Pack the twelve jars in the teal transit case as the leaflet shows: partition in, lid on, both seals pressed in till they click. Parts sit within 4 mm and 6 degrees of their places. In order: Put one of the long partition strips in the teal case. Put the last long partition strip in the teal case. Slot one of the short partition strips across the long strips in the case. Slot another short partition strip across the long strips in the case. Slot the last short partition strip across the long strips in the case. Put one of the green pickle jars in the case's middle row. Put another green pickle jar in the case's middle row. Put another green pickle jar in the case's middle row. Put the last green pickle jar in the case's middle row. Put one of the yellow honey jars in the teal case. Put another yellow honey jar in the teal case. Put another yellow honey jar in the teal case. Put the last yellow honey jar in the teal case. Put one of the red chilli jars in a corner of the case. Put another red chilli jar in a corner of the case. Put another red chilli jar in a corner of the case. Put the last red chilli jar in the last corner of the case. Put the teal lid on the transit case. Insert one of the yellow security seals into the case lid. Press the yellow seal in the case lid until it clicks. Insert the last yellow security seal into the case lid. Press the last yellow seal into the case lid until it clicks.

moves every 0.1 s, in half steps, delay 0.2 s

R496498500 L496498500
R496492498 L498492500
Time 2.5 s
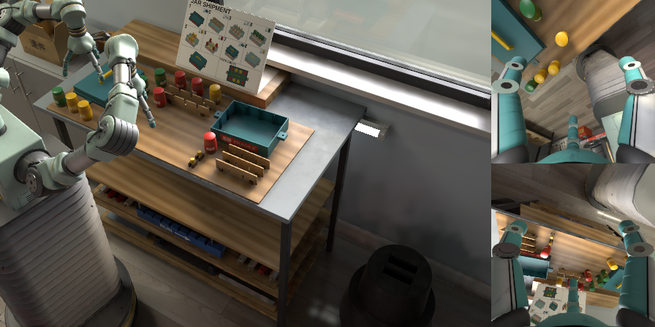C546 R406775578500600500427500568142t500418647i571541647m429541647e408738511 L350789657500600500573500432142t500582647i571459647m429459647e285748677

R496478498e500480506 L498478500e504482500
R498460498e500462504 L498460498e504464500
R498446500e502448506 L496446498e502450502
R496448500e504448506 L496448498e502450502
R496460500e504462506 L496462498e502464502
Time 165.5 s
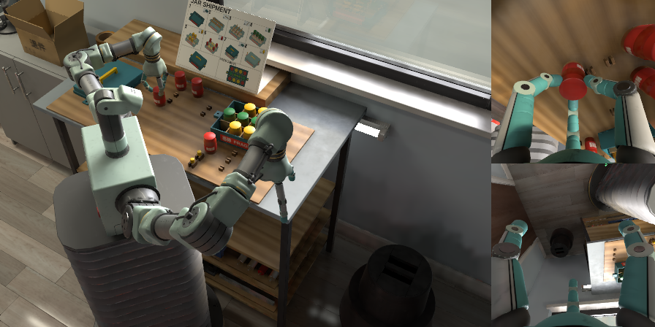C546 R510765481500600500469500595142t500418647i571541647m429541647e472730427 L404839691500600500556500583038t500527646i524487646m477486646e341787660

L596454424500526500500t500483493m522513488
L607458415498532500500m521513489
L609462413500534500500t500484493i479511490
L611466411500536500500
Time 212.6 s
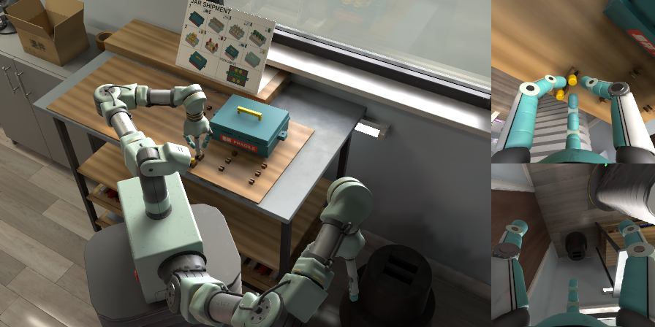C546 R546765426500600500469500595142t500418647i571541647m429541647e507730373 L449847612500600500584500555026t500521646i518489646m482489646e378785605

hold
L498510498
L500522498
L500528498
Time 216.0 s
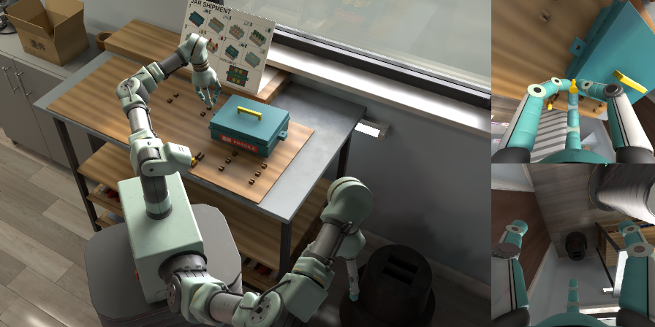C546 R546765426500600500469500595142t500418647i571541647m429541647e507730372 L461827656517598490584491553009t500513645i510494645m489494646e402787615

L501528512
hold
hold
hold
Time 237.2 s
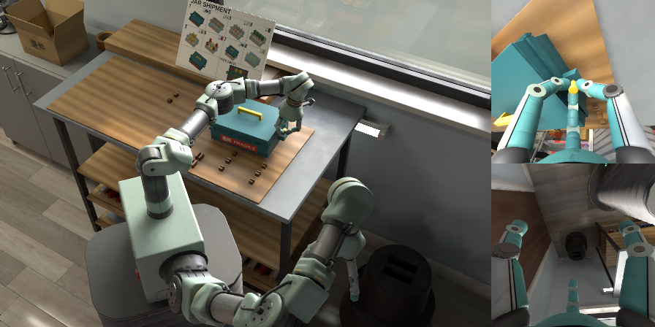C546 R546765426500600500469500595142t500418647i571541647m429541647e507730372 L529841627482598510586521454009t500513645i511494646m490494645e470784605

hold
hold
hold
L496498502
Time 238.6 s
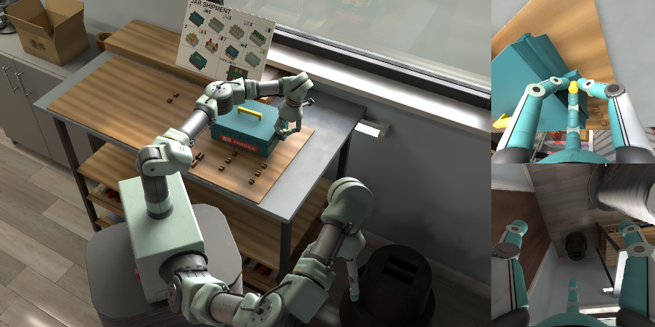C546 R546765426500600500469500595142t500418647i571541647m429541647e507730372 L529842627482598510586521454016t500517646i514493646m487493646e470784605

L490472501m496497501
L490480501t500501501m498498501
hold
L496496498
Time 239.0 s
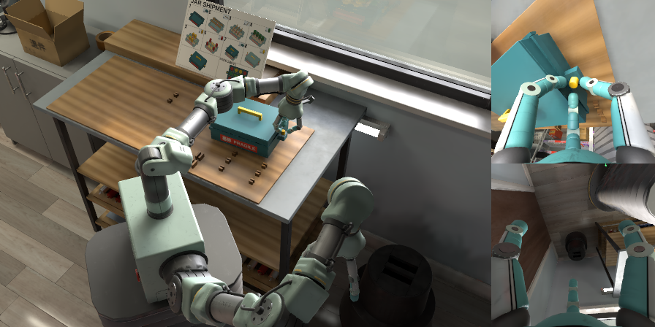C546 R546765426500600500469500595142t500418647i571541647m429541647e507730372 L528837627482598510586521454026t500521646i518490646m482490646e469781606

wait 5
L498496498
hold
hold
L498498498t500495500i496501501m504502500
hold
L496500498t500494500i496502500m505503500
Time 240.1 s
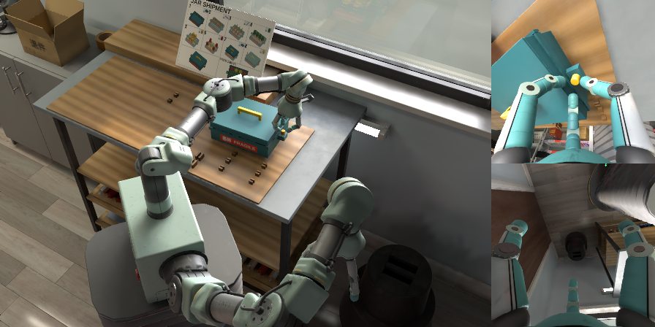C546 R546765426500600500469500595142t500418647i571541647m429541647e507730372 L528837627482598510586521454023t500519647i517490647m483490647e469781606

L496500498t500495500i495503500m505503500
L496502498t500495500i495503500m505503500
L496502498t500494500i495503500m505503500
Lt500495500i495503500m505503500
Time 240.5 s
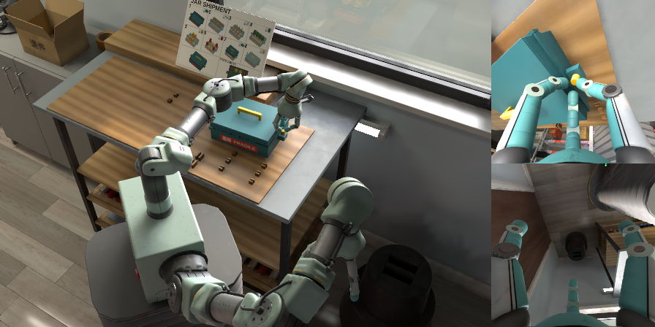C546 R546765426500600500469500595142t500418647i571541647m429541647e507730372 L528838627482598510586521454011t500513647i512493647m488493647e469782606

L496500498t500494500i495503500m505503500
L496500498t500495500i495503500m505503500
L496504500t500496498i496503497m505503497
L494512500t500486492i483510489m517510489
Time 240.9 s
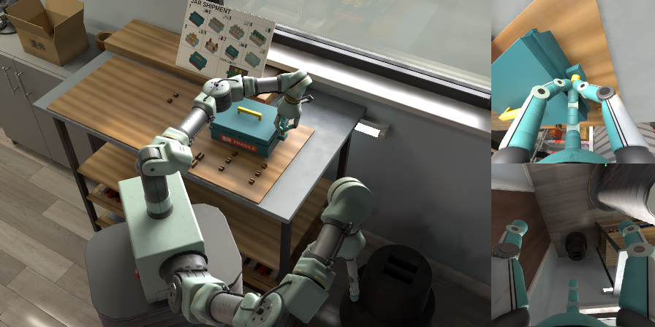C546 R546765426500600500469500595142t500418647i571541647m429541647e507730372 L528838627482598510586521454000t500507648i508495648m493496648e469782606

L494524500t500477485i472516477m528516477
L494530500500500500500t500470479i465520467m535520466
L492536502
Lt500475482i469520471m532520470
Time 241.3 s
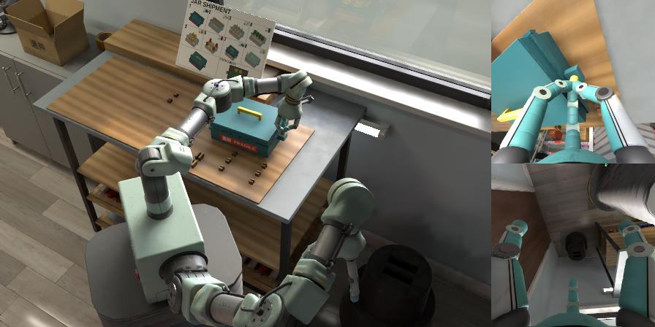C546 R546765425500600500469500595142t500418647i571541647m429541647e507730372 L528839626483598510586520454000t500504645i505495646m495495647e469783606

Lt500475483
L490518505t500475482i468520470m532521469
L490506505t500474481i468521469m533521468
L488498505i467521468m534521467
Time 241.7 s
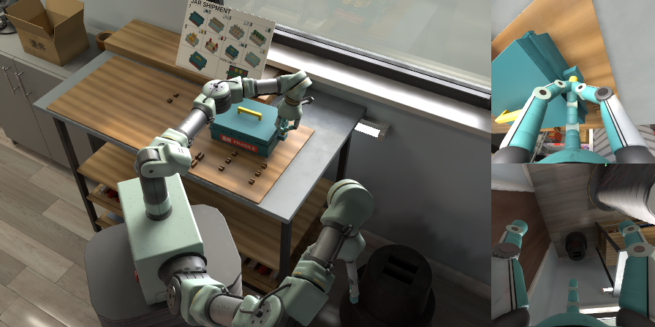C546 R546765425500600500469500595142t500418647i571541647m429541647e507730372 L528839626484598511586519454000t500504645i505495646m495495647e469783606

L488492505498500502500
L488490505t500473480
hold
hold
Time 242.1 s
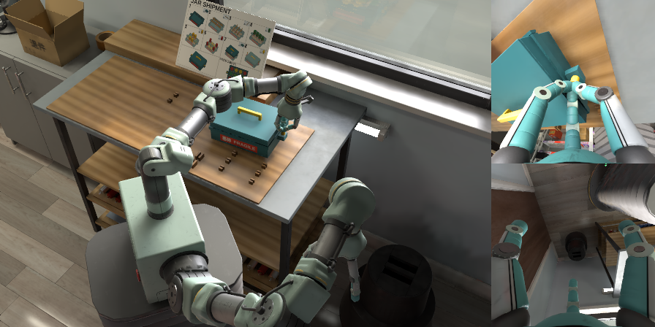C546 R547765426500600500469500595142t500418647i571541647m429541647e507730372 L527839627482598510586520454000t500504646i505496646m495496647e468782606

L500496496
hold
hold
Li467520468
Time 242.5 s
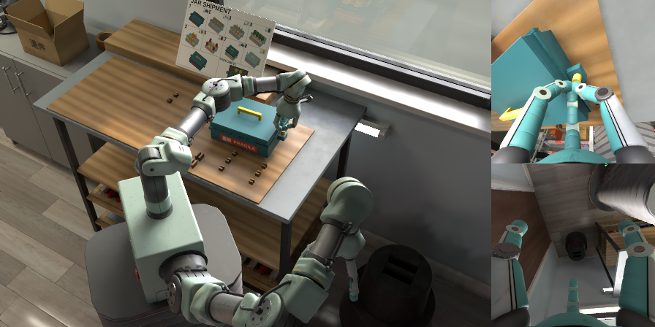C546 R546765426500600500469500595142t500418647i571541647m429541647e507730372 L527838627482598510586520453000t500504646i505496646m495496647e468782606

L498498498502500502500t500477482i471518472m530518471
L502498496504500508500t500493492i486508487m514508487
L508498492507500514500t500512499i507496498m493496498
L511496491509500515500t500518501i515491501m485491501
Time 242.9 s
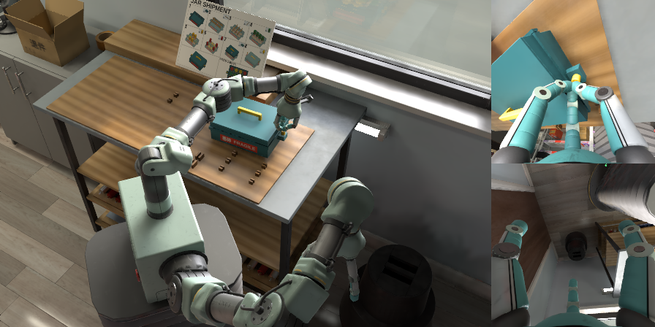C546 R546765426500600500469500595142t500418647i571541647m429541647e507730372 L527838627480597511586523454000t500506644i506496645m494496645e469782606

L508500494509500513500
L504504496i509495503
L498514496t500502501m497499501
L496520498
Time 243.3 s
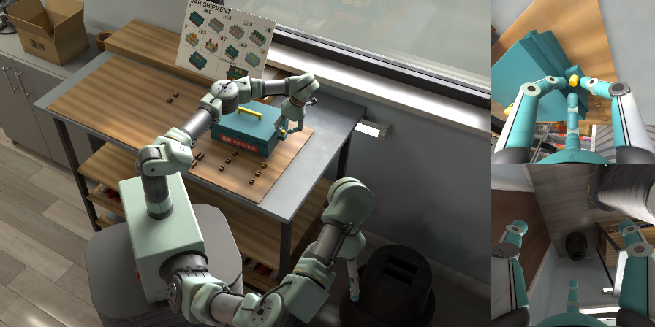C546 R547765426500600500469500595142t500418647i571541647m429541647e507730372 L529839626473595515584531455029t500523646i519488646m481488647e476781602

L496520498t500499500i500501500
Lm501501500
L498504498t500499500i499501500
hold
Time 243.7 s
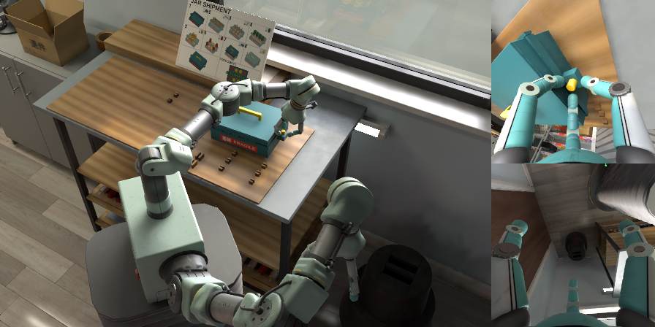C546 R546765426500600500469500595142t500418647i571541647m429541647e507730372 L529842626473595515584531455029t500522646i520488647m481489647e476783602

Lt500499500
hold
Lt500495500i495503499m505503499
L496498500
L494498500t500495500i495503500m505503500
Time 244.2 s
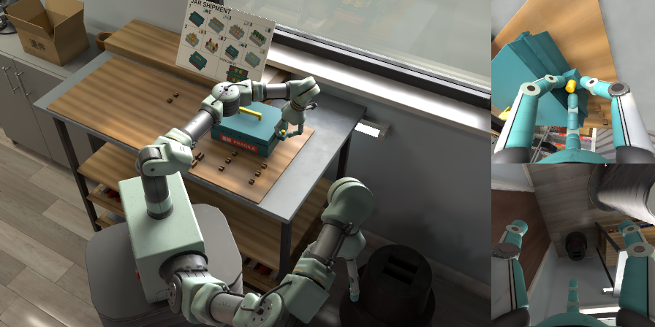C546 R546765426500600500469500595142t500418647i571541647m429541647e507730372 L529842626473595515584531455025t500520646i518490647m482490647e476783602

Lt500495500i496503500m504502500
L494498500t500495500i500501500m504502500
L494498500t500498499i496502498m503502498
L494496500t500499498i494502497m504503497
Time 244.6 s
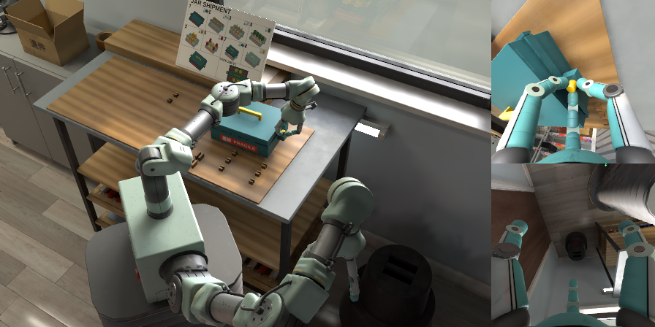C546 R546765426500600500469500595142t500418647i571541647m429541647e507730372 L529842626473595515584531455014t500513647i514493647m487492647e475783602

Li495502498m503501498
L496492498i497501499m502500499
L496490498t500499500
hold
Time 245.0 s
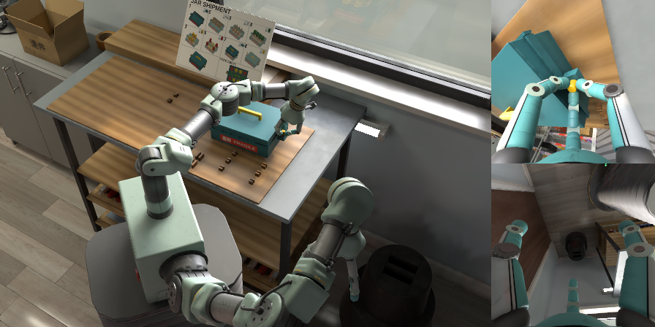C546 R546765426500600500469500595142t500418647i571541647m429541647e507730372 L528842627473595515584531455013t500514645i514494646m487494646e475783602

L498492498i496500498m503500499
Lt500498499m503501499
Li496501499
Li497501499
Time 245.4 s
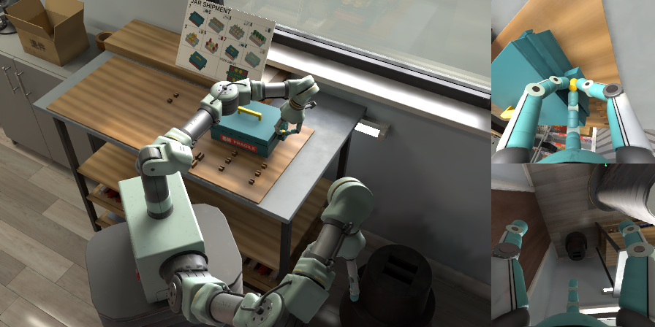C546 R546765426500600500469500595142t500418647i571541647m429541647e507730372 L528841627473595515584531455013t500514646i513493646m488493646e475782602

hold
Li499501499m501501499
Lt500501500i500500499m500500499
L500496496t500502500i501499500m499499500
Lt500503500i502498500m497498500
L500490496t500504500i504498500m496498500
L498480498t500505500i504497500m495497500
L498470498t500504501m496498501
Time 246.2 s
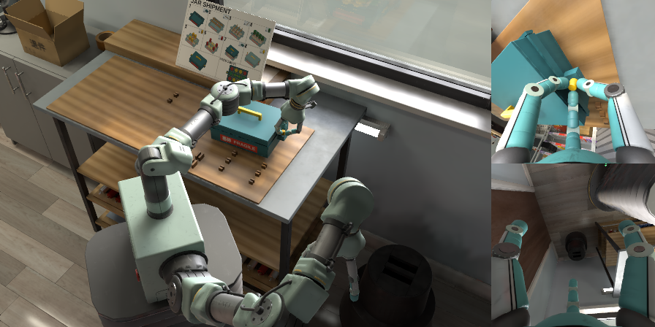C546 R546765426500600500469500595142t500418647i571541647m429541647e507730372 L529841626473595515584531455018t500517646i515492646m485492646e475782602

L498462498t500503501m497498501
L498450498
L496432498t500501500i501499500
L494424498
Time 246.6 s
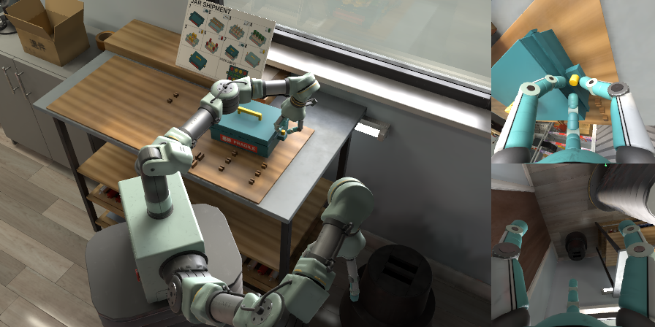C546 R546765426500600500469500595142t500418647i571541647m429541647e507730372 L529836626473595515584531455027t500521647i518489646m481489647e475778602

L494434500
L496456500
L496478500
hold
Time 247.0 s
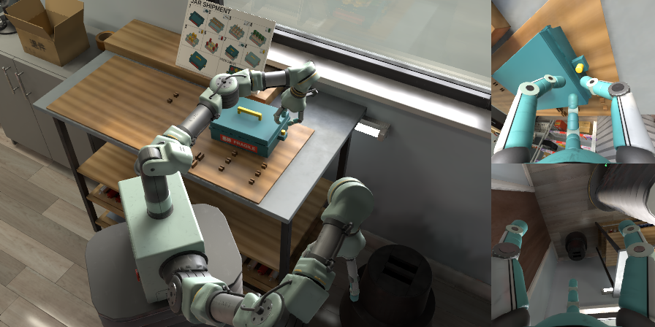C546 R546765426500600500469500595142t500418647i571541647m429541647e507730372 L528825626473595515584531455028t500522646i519489646m481489647e475771600

hold
hold
L498496498
hold
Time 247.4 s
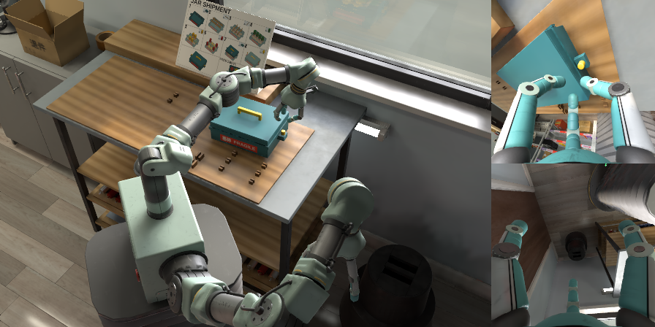C546 R546765426500600500469500595142t500418647i571541647m429541647e507730372 L528824627473595515584531455028t500522646i519489646m481489647e475771600

hold
L495484490t500509500i507496500m492495500
L495470478498500498500t500517500i515492500m485491500
L491446450493500488500t500523500i521488500m480488500
L488428427489500479500t500522500i521488500m480488500
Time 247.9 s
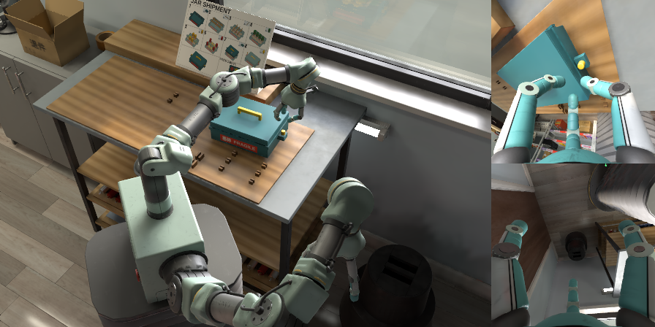C546 R546765426500600500469500595142t500418647i571541647m429541647e507730372 L528822625473595515584531455044t500531647i525485646m474485647e475770600

L482416409482500467500i514492500
L480416405480500463500t500507500
L483432421480500467500
L489452443484500475500
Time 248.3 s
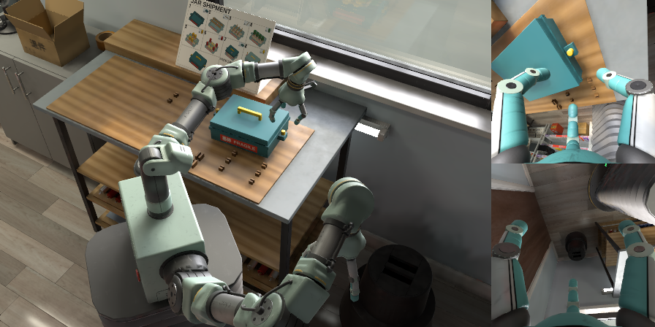C546 R546765426500600500469500595142t500418647i571541647m429541647e507730372 L527811614486599508587516453087t500551647i544474647m456474647e464765606

L494476470
L499490486496500494500
hold
hold
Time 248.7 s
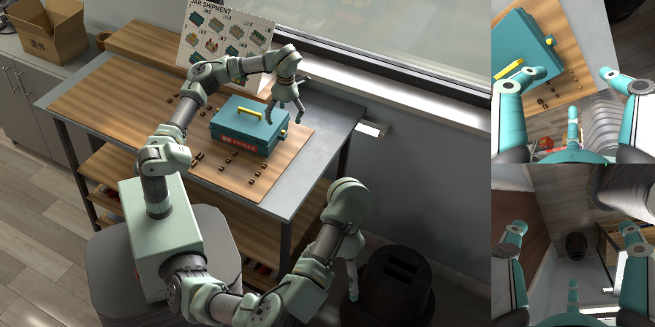C546 R546765426500600500469500595142t500418647i571541647m429541647e507730372 L526804604500600501588501452089t500553647i546474647m455473647e459766608

hold
hold
hold
hold
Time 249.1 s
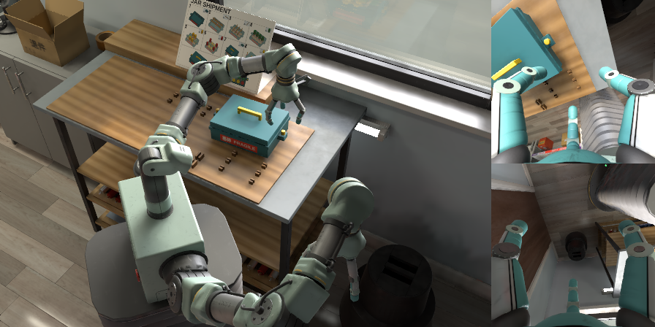C546 R546765426500600500469500595142t500418647i571541647m429541647e507730372 L526804604500600500588500452089t500553647i546474647m455473647e459766608

hold
hold
hold
hold
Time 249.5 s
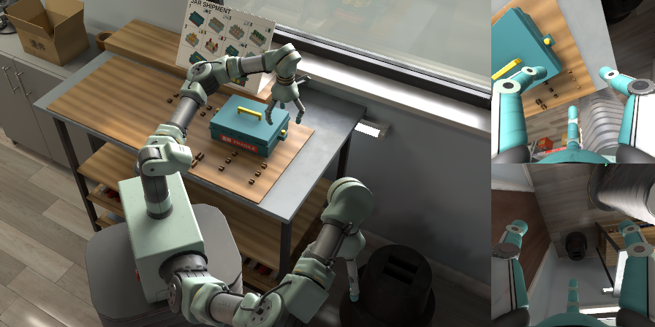C546 R546765426500600500469500595142t500418647i571541647m429541647e507730372 L526804604500600500588500452089t500553647i546474647m455473647e459766608

hold
hold
hold
hold
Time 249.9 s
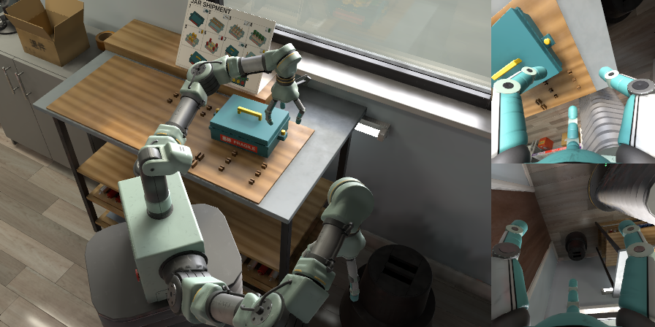C546 R546765426500600500469500595142t500418647i571541647m429541647e507730372 L526804604500600500588500452089t500553647i546474647m455473647e459766608

done
